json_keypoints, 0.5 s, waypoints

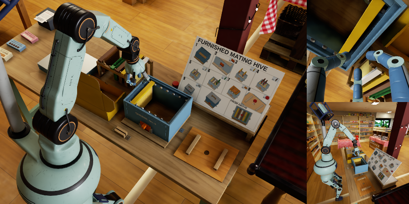R 448 20 186, 17 -5 -98, -15 99 -8, 37, tips 0 -24 147, 23 14 147, -24 14 147. Base. Camera -295 -681 1284, 48 40 -78, 64 -77 0
{"arm": {"points": [427.4, 25.8, 303.9, 452.2, -8.1, 187.9, 443.6, 47.9, 183.6], "thumb": [0.0, -24.4, 146.8], "index": [23.3, 13.5, 146.9], "middle": [-24.1, 14.0, 147.1]}, "base": [0.0, 0.0, 0.000]}

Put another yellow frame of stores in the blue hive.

{"arm": {"points": [515.8, 141.3, 301.0, 538.3, 117.5, 182.5, 530.5, 170.4, 182.4], "thumb": [0.0, -24.9, 146.8], "index": [21.5, 12.1, 146.6], "middle": [-21.5, 12.6, 146.8]}, "base": [-0.1, -0.1, 0.000]}
